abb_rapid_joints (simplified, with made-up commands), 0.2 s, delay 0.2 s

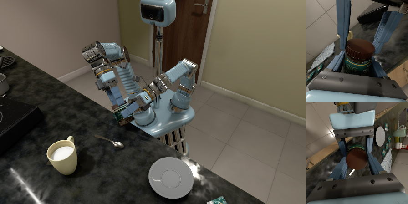R joints 32 -18 1 75 13 82 51, 359 -446 112, 66 12 -74, 75 1 66, 62. L joints -58 49 6 53 24 29 98, 392 -442 74, 15 -95 -29, -75 8 -65, 70. Torso joints 243. Camera 964 -658 611, -67 42 -62, 52 86 2
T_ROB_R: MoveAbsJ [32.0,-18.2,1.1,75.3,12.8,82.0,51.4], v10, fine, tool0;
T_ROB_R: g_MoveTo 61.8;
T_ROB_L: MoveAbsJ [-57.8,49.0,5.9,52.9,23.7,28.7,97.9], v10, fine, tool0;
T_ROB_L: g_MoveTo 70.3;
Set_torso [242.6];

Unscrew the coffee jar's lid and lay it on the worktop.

T_ROB_R: MoveAbsJ [23.2,-18.2,-3.4,75.1,8.4,81.7,3.0], v200, fine, tool0;
T_ROB_R: g_MoveTo 52.2;
T_ROB_L: MoveAbsJ [-57.9,49.0,5.7,52.7,23.7,28.9,98.2], v10, fine, tool0;
T_ROB_L: g_MoveTo 60.6;
